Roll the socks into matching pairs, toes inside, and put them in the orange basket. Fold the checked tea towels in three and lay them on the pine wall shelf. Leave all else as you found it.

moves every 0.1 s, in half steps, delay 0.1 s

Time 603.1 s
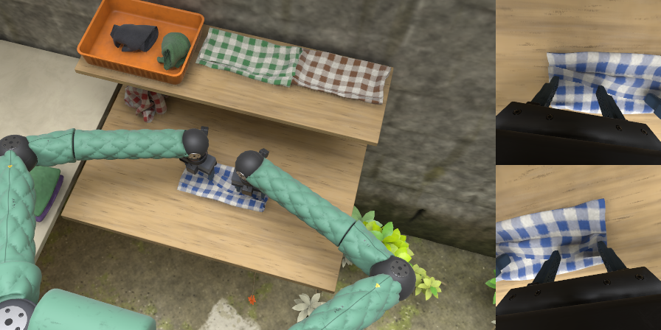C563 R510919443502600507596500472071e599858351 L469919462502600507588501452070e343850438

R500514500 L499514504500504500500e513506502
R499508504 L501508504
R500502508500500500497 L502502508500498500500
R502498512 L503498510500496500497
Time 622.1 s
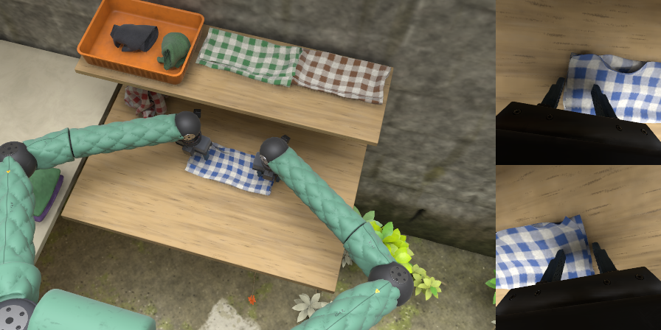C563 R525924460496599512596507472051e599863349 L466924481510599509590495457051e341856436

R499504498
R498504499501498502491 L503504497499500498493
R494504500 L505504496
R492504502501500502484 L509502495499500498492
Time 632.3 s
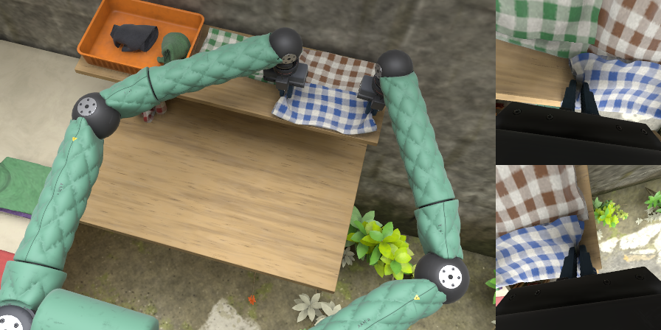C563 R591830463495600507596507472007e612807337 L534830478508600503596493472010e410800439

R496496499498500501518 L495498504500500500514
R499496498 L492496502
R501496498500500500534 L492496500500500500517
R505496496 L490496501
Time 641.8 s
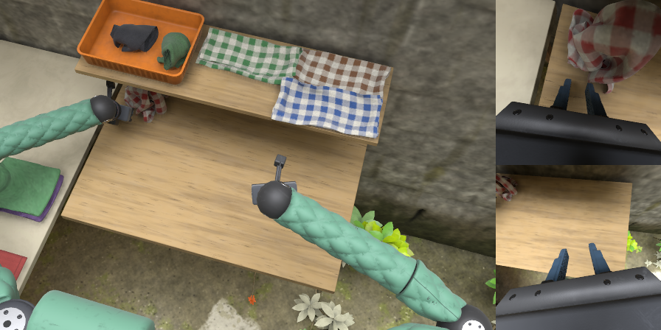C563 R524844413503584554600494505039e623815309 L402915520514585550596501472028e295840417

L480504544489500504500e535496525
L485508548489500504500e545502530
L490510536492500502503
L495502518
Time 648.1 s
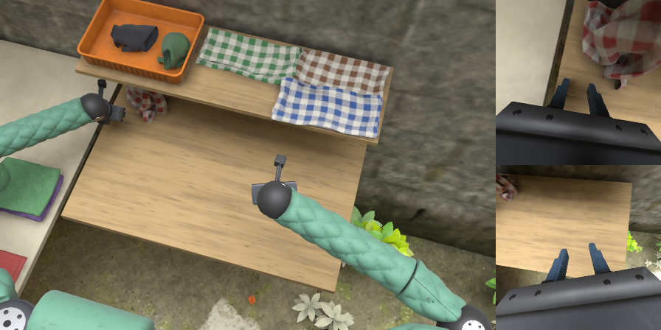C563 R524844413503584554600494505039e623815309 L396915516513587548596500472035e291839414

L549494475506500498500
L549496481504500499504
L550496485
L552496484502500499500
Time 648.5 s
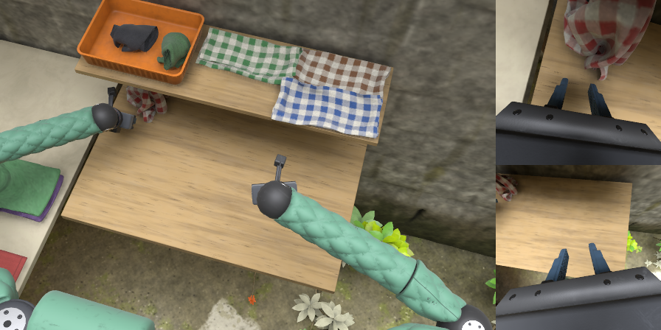C563 R524844413503584554600494505039e623815309 L406914511514585551596500472039e293841416

L552498484504500499500e537506526
L548498485504500499503e537508524
L540496488
L527496492
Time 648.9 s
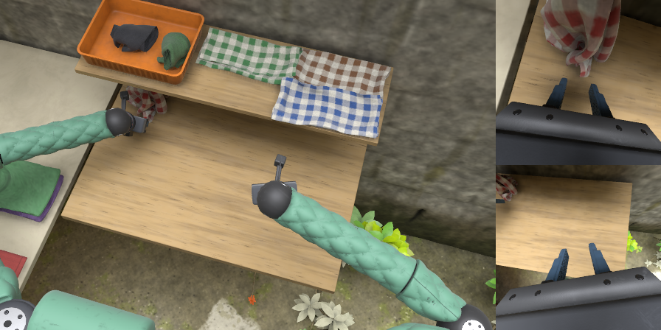C563 R524844413503584554600494505039e623815309 L417914508515583553596500472042e299842420

L513498496
hold
hold
hold
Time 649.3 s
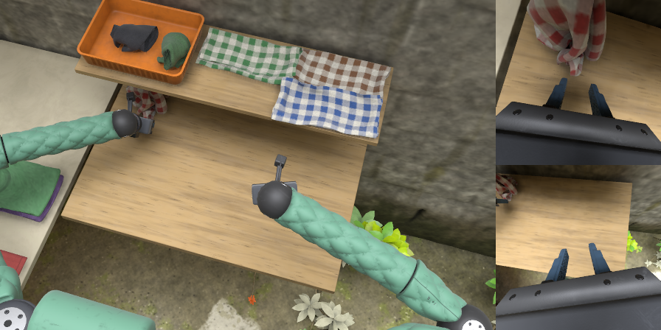C563 R524844413503584554600494505039e623815309 L420914507515583553596500472042e301843421

hold
L493496498502508499500
L487496498503518497495
L479498498503528497500
L475498499503534497493
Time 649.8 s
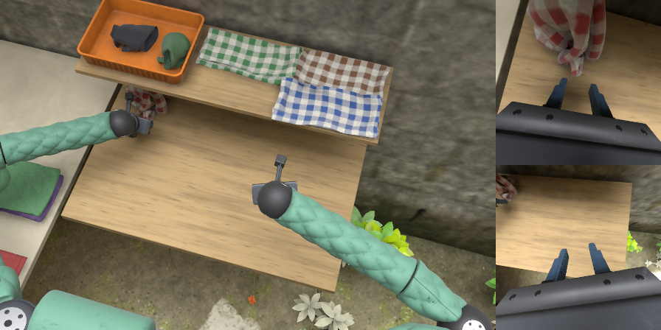C563 R524844413502584554600494505039e623815309 L419914507519583553594500467042e299842419

L475498501505538496500
R499498498 L477498501505538496496e476486484
L482498501505540496500e484486490
L487498500503538497500
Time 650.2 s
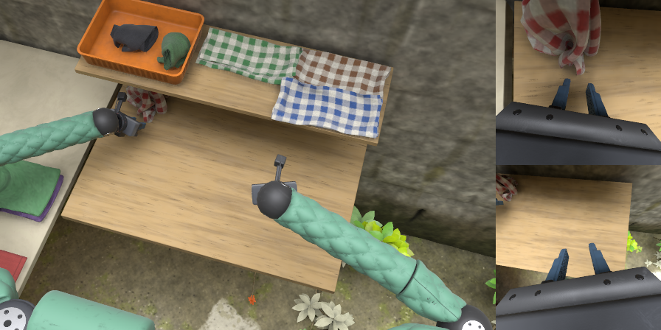C563 R524844413503584554600494505039e623815309 L415915507532581549584500446031e292840414

L493500498503536497500
L495500497503534497497
L496500499503532495500
L499500502503530495500
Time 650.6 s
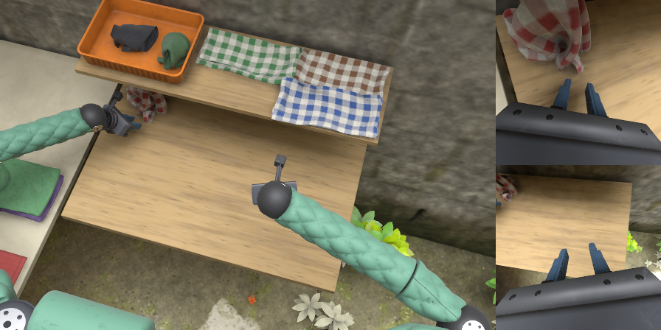C563 R524844413503584554600494505039e623815309 L412915508547579540565500424028e288839412

L499502504503530495500
L502504506503528497500
L502506508501528498500
L505508509501530498497
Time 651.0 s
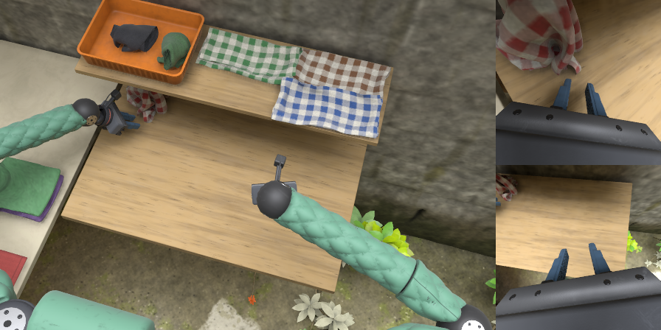C563 R524844413503584554600494505039e623815309 L412916509557576530547499412028e288841411

L505508511503530495500e529526518
L507508510503528495500
L505504511501522498500
L504504505502516499500
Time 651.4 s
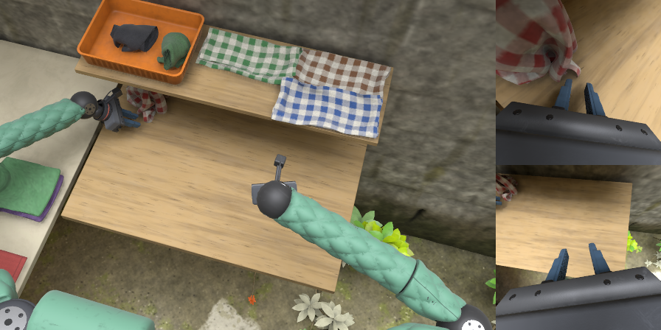C563 R524844413503584554600494505039e623815309 L413918511564575519530499405025e292845413

L502500501502510499500
hold
hold
L513500502
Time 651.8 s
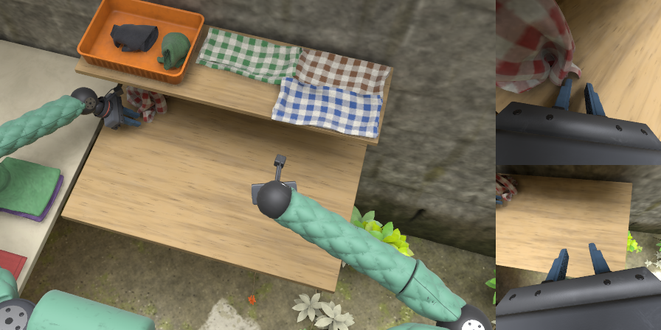C563 R524844413503584554600494505039e623815309 L413920513566574513519500402025e293847414

L525502505
L531504505
L526504504
L524502503
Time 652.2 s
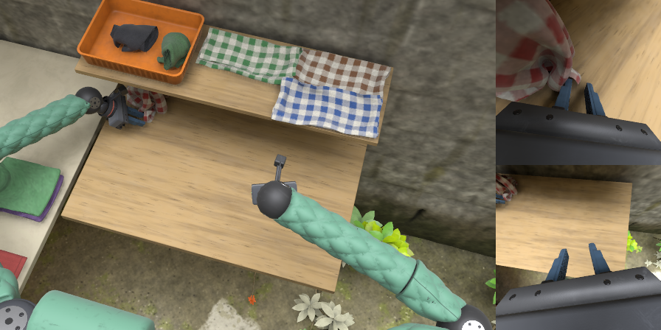C563 R524844413503584554600494505039e623815309 L417921514566574513520500402025e297848417

L518500503
L513500500
L508500500
hold
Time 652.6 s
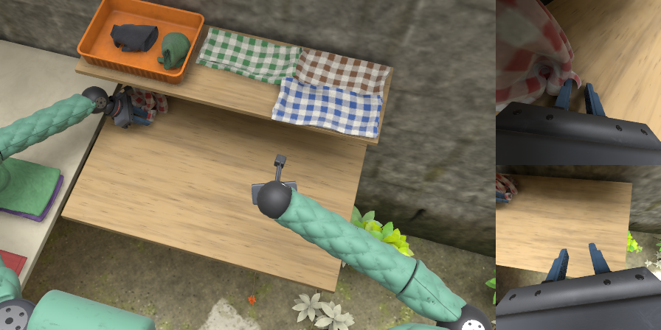C563 R524844413503584554600494505039e623815309 L421921515566574513520500402025e299849418

hold
L501496498500500500493
hold
hold
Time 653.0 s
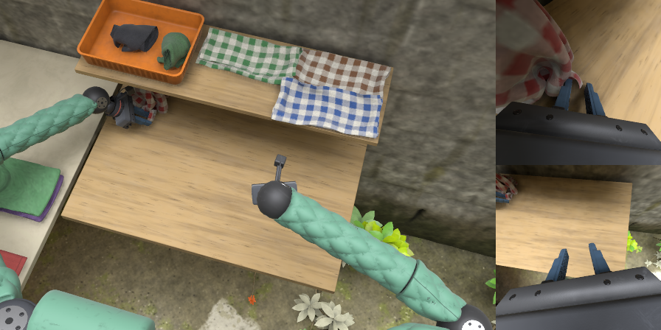C563 R524844413503584554600494505039e623815309 L422922515566574513520500402021e300850419

hold
L499496498500500500494
hold
hold
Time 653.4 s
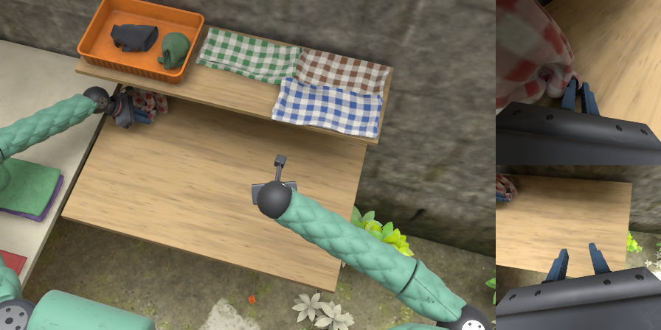C563 R524844413503584554600494505039e623815309 L422922515566574513520500402012e300850419

hold
L501496498500500500496
hold
L501496498500500500495
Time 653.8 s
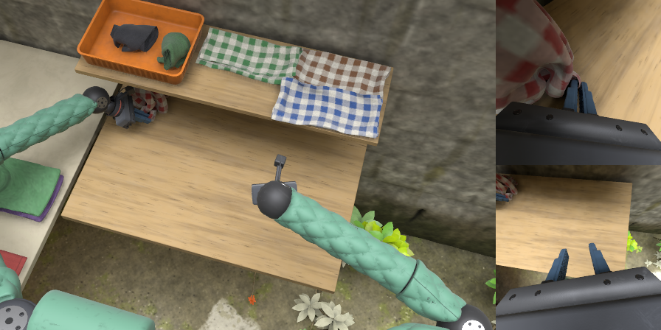C563 R524844413503584554600494505039e623815309 L422922515566574513520500402006e300850419

hold
hold
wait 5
L490488482499498504500
L483476463499498509500e486474496
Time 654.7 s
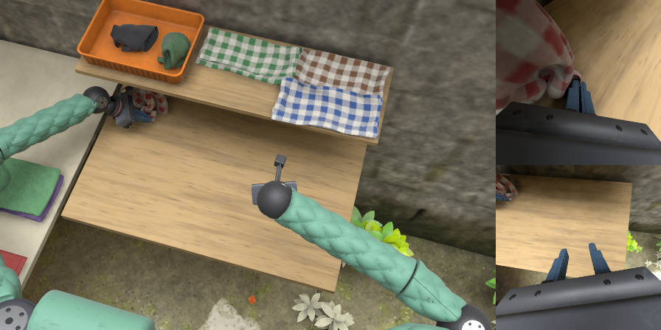C563 R524844413503584554600494505039e623815309 L422922515566574513520500402001e300850419

L478462442498498515500e474458489
L479456423497496518500e471450488
L487460410496494520500
L497464401494492521500
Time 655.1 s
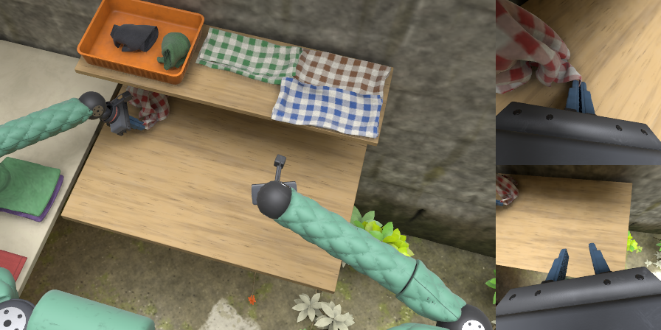C563 R524844413503584554600494505039e623815309 L418915502557581514523501403001e293841415

L508468395494492521500
L514468395493492519500
L519466398493492519500e506476506
L523462403494492521500e515474514
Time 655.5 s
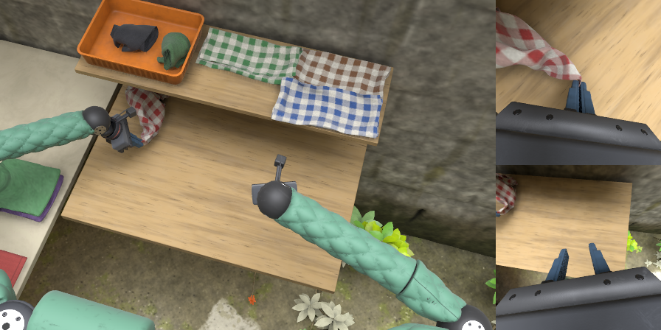C563 R524844413503584554600494505039e623815309 L419908481545588514529500404001e287833412

L525454411493492519500e520474519
L525448417493494517500e523476520
Re498502507 L524438422495496516500e526472523
L526428421495494516500e529468527
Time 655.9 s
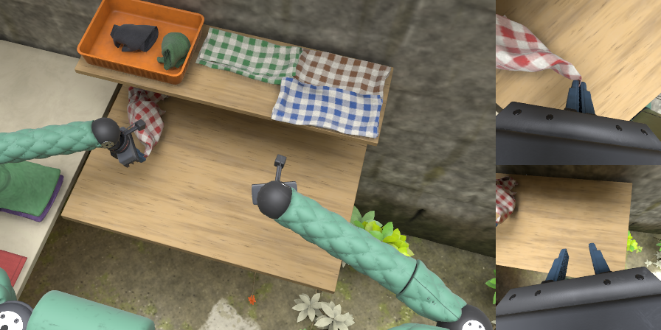C563 R524844413503584554600494505039e623815309 L423901465534593512533500406001e289827413

L527422425494494514500e535464527
L531414430492496515500e541458531
L531412436492496515500e548458533
L530408447494494514500e554454534
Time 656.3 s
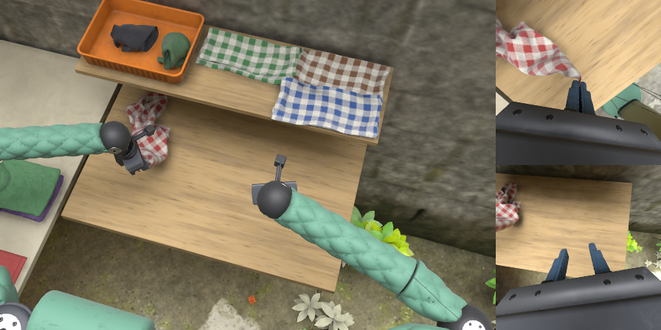C563 R524844413503584554600494505039e623814309 L430883448522597509537500407001e294819417

L530408462494494514500e552450532
L532404474493496512500e558450532
L532406482495496510500e557452529
L530402489497498509500e551450524
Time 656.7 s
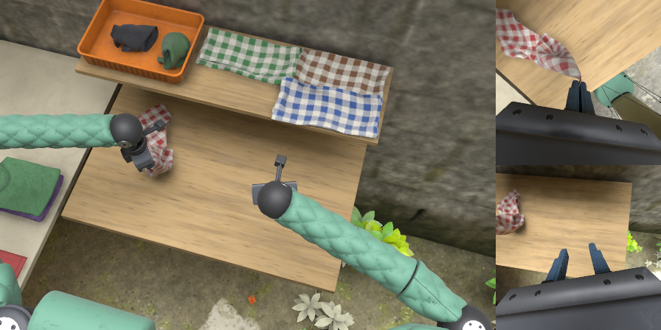C563 R524844413503584554600494505039e623815309 L437864441512599506540500409001e303809423

L529402491497498509500e553450522
L527396494496498507500e556448519
L526398496496498507500e551450516
L525396499496498507500e552450513
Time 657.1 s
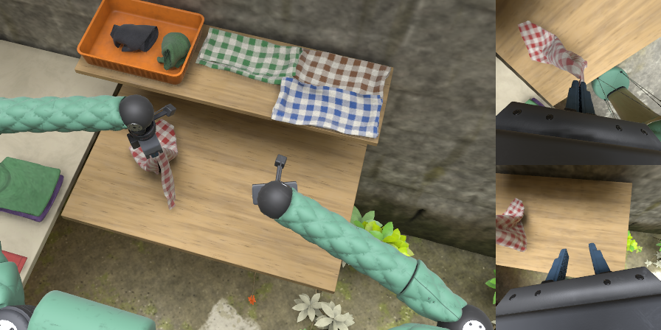C563 R524844413502584554600494505039e623815309 L443843440506600503542500409001e313797426

L525396499496498507500e553448511
L523396499496498507500e555448508
L523400501497496509500e557448508
L525402505497496509500
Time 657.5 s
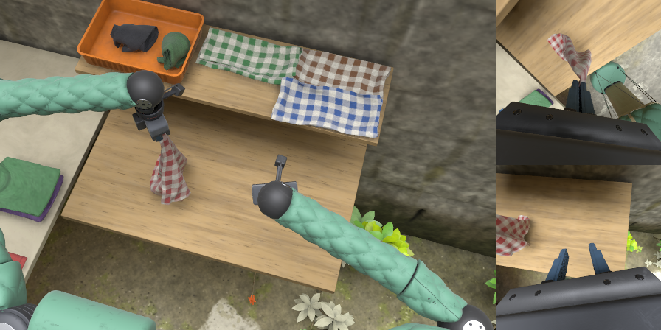C563 R524844413502584554600494505039e623815309 L448822440500600500543500410001e322785428

L524402511495496510500
L524400518495496510500e561434496
L523404522497496509500e561412481
L523404522497496509500e560402471
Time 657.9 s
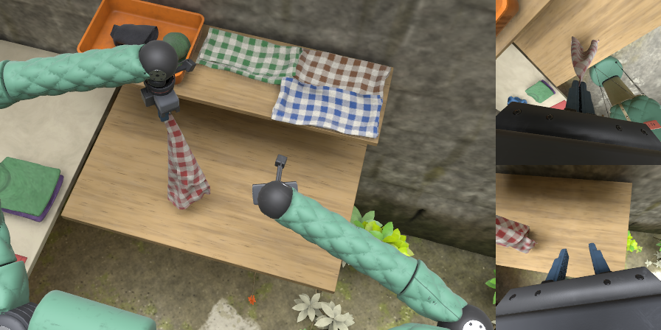C563 R524844413502584554600494505039e623815309 L454802443492600496546500411001e334772428

L520420517498496507500e556424477
L512442513499496504500e543446483
L503470510499498502500e529474493
hold
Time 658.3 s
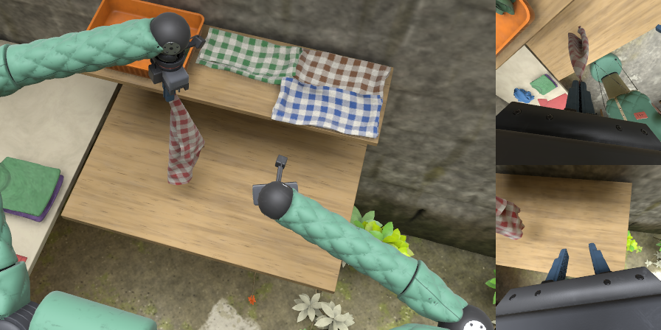C563 R524844412502584554600494505039e623815309 L459787447488599494548501412001e343755422

hold
hold
hold
hold
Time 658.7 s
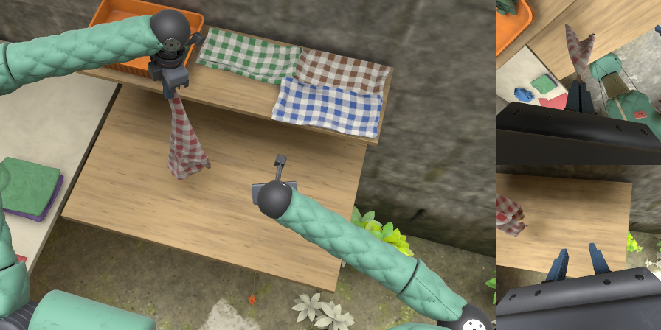C563 R524844413502584554600494505039e623815310 L458787448488599493548500412001e344753421

L496496495
hold
hold
hold
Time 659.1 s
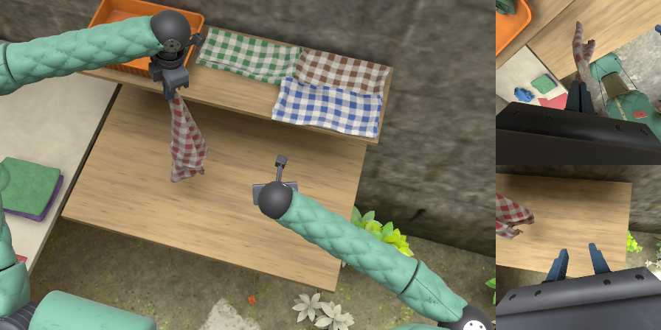C563 R524844412502584554600494505039e623815309 L458787447487599494548500412001e343753421

L497498497
hold
hold
hold
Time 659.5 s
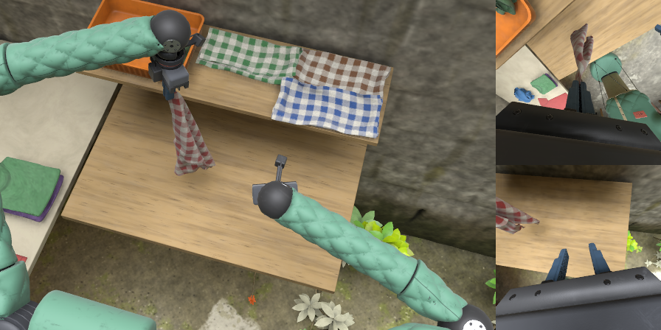C563 R524844413502584554600494505039e623815309 L458787447488599494548500412001e343753421

hold
hold
hold
hold
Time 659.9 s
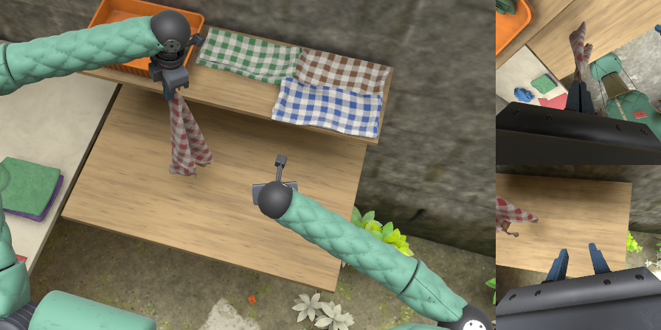C563 R524844413502584554600494505039e623815309 L458787447488599494548500412001e343753421

hold
hold
hold
hold
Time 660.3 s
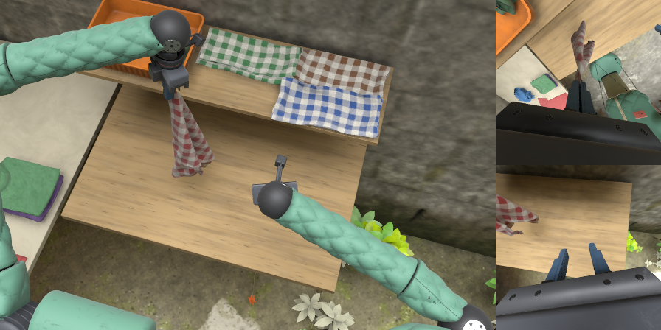C563 R524844413502584554600494505039e623815309 L458787447488599493548500412001e343753421

hold
hold
hold
hold
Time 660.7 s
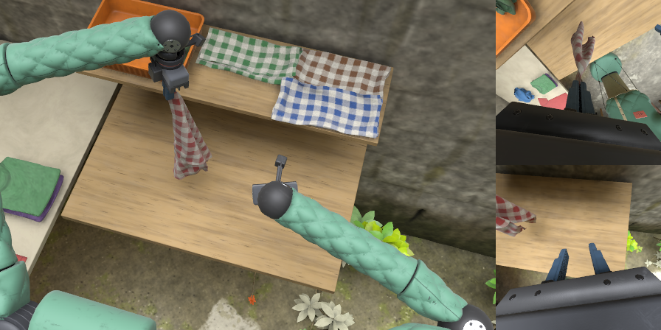C563 R524844413502584554600494505039e623815309 L458787447488599494548500412001e343753421

hold
hold
hold
hold
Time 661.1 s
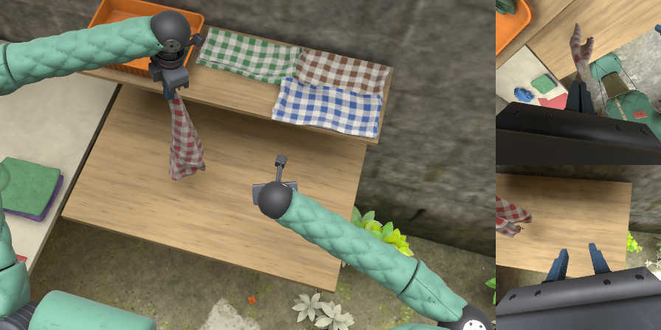C563 R524844413502584554600494505039e623815309 L458787447488599494548500412001e343753421

hold
hold
hold
hold
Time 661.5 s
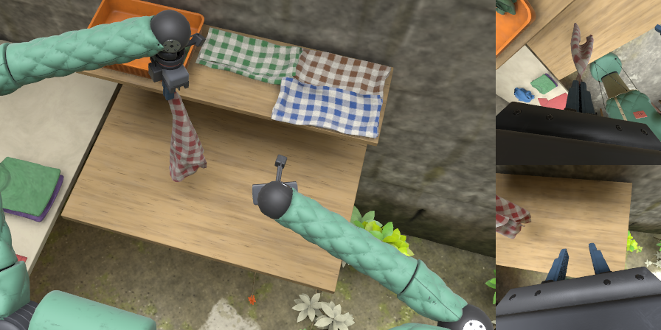C563 R524844413502584554600494505039e623815309 L458787447488599493548500412001e343753421

hold
hold
hold
hold
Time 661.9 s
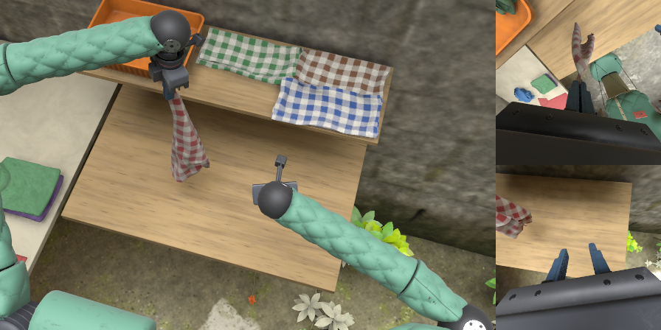C563 R524844413502584554600494505039e623815309 L458787447488599494548500412001e343753421

hold
hold
hold
hold
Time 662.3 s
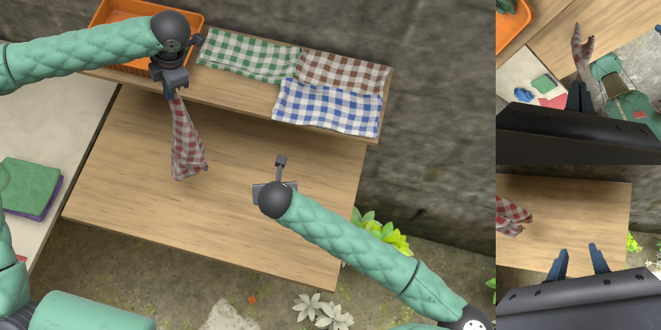C563 R524844413502584554600494505039e623815309 L458787447488599494548500412001e343753421

hold
hold
hold
hold
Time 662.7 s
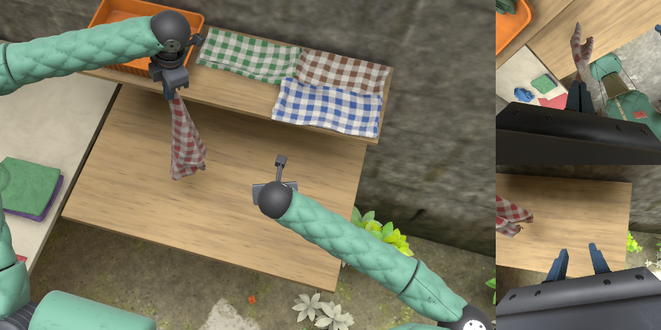C563 R524844413502584554600494505039e623815309 L458787447488599494548500412001e343753421

hold
hold
hold
hold
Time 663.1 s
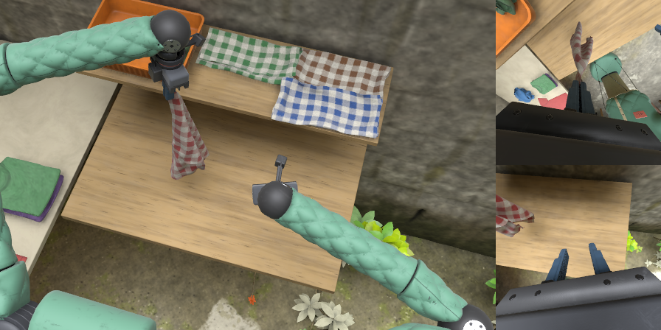C563 R524844413502584554600494505039e623815309 L458787447488599494548500412001e343753421

hold
hold
hold
hold
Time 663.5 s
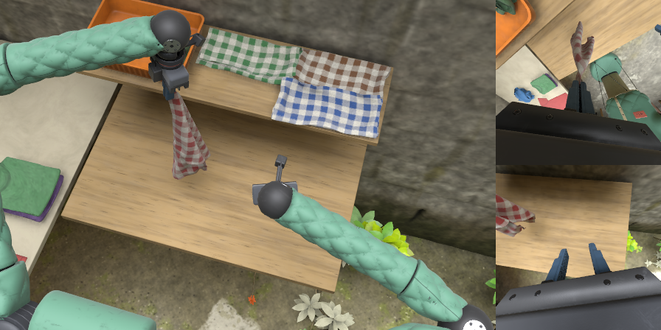C563 R524844413502584554600494505039e623815309 L458787447488599494548500412001e343753421

hold
hold
R494498500502500501500 L496496499500492500500
R492498502504498501500 L496496501500484500500
R489500504507496502500 L497498503500476500500
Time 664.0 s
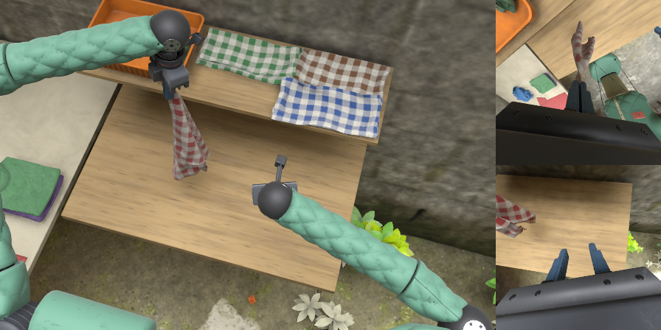C563 R524844413502583555600494505039e623815309 L458787447488599493551500414001e343753421

R485502505509496501497 L499498504500470500500
R481502508509496503500 L499498504502466499500
R480502508509494503500 L497496505502466499500e510492497
R481502508509494503500 L497496505499468498500
